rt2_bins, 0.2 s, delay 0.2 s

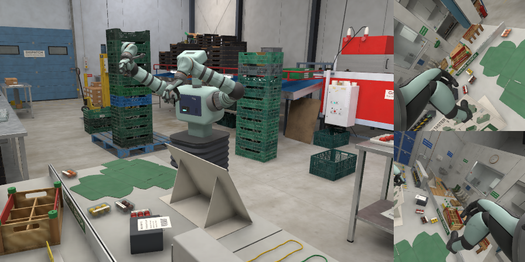R 556 -38 545, 14 32 -94, 91 33 24, 22, tips 13 15 90, 13 63 91, 5 36 63. L 527 269 431, -4 8 -100, -98 19 6, 22, tips 13 -15 90, 14 -63 91, 5 -36 62. Base. Camera 1588 1293 655, -75 -62 -24, -64 77 1

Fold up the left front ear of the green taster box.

0 128 128 128 128 128 128 185 128 128 128 128 128 128 128 128 128 122 106 73 126 134 87 184 128 128 128 128 128 128 128 128 128 128 128 128
